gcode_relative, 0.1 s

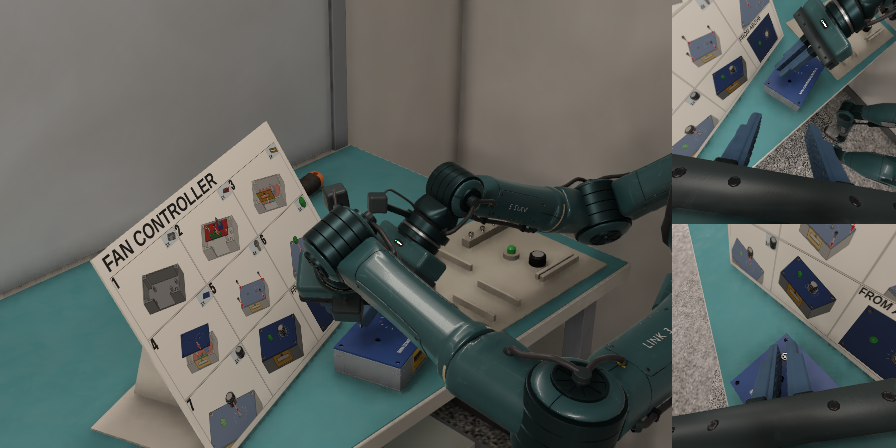R 521 139 932, 39 59 -70, 83 -56 -1, 8. L 463 276 1047, 20 -60 -77, -95 -32 0, 50. Base. Camera -11 1272 1783, 39 -78 -49, -90 -44 -2

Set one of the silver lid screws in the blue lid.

T1 G91 G1 X5.0 Y6.9 Z-2.0 A0.0 B0.0 C0.0 S0.0
